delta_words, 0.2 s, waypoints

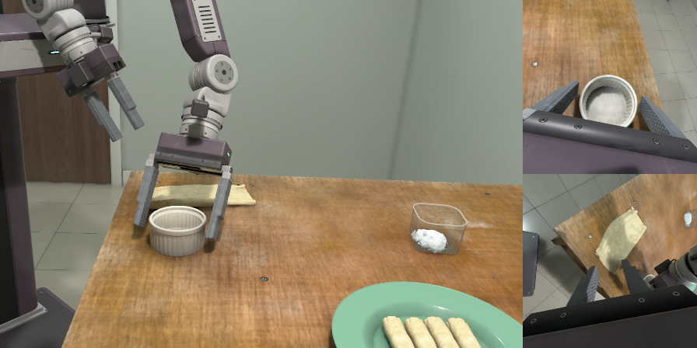R -230 318 978, 54 83 -15, 80 -56 -22, 44. L -106 406 772, -15 79 -60, -97 0 24, 109. Camera 442, 3 37 93, 100 -7 0

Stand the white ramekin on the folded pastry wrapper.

R right 1 away 1 tipaway 0 L right 0 tipaway 0 close 29
